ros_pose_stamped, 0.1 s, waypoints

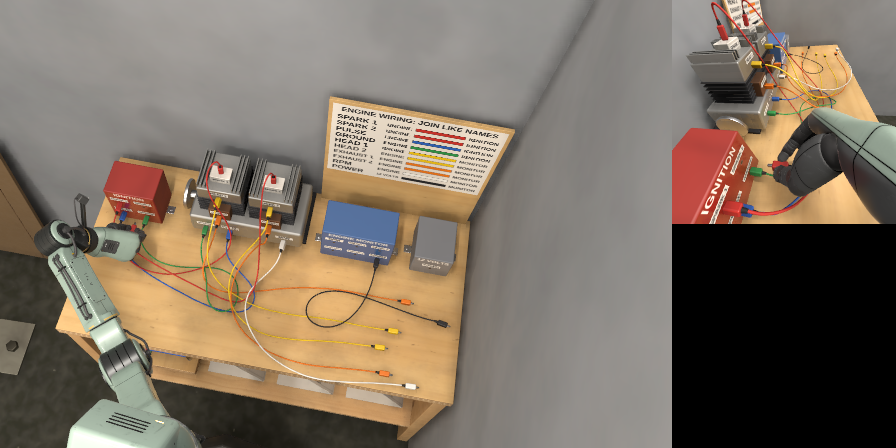R 623 414 117, 59 20 -79, -1 -97 -25, 0, tips 19 44 147, 22 70 149, 8 54 76, -14 52 67. Base. Camera 36 -247 1746, 43 8 -90, 30 -95 6
pose: {position: {x: 0.6228, y: 0.4136, z: 0.1172}, orientation: {x: -0.944, y: 0.043, z: -0.305, w: 0.118}}
gripper: {position: 0.0000}
thumb: {thumb_x: 0.0189, thumb_y: 0.0438, thumb_z: 0.1471}
index: {index_x: 0.0218, index_y: 0.0697, index_z: 0.1492}
middle: {middle_x: 0.0083, middle_y: 0.0545, middle_z: 0.0756}
ring: {ring_x: -0.0135, ring_y: 0.0516, ring_z: 0.0668}
base: {forward: 0.0000, left: 0.0000, turn_left: 0.000}

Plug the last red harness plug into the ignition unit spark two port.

pose: {position: {x: 0.6470, y: 0.4178, z: 0.1067}, orientation: {x: -0.945, y: 0.045, z: -0.302, w: 0.120}}
thumb: {thumb_x: 0.0259, thumb_y: 0.0745, thumb_z: 0.1338}
index: {index_x: 0.0278, index_y: 0.0382, index_z: 0.1341}
middle: {middle_x: 0.0083, middle_y: 0.0545, middle_z: 0.0757}
ring: {ring_x: -0.0135, ring_y: 0.0517, ring_z: 0.0668}
base: {forward: 0.0001, left: 0.0000, turn_left: -0.001}
